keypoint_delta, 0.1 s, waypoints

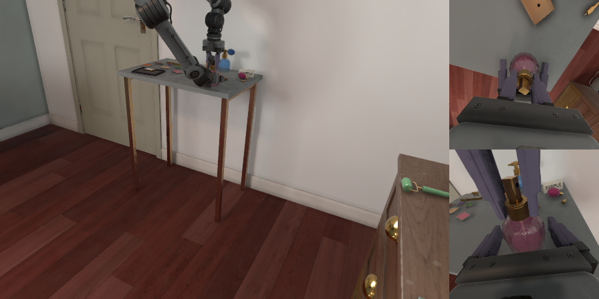R -35 408 1549, 20 26 94, 98 0 -21, 94. L -37 349 1541, 0 100 -1, 95 0 -31, 30. Base. Camera 1245, 3 46 89, 100 -6 0

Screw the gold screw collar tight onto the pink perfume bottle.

R502500500496500498497501501 L501499500492499511504499490 B500500500
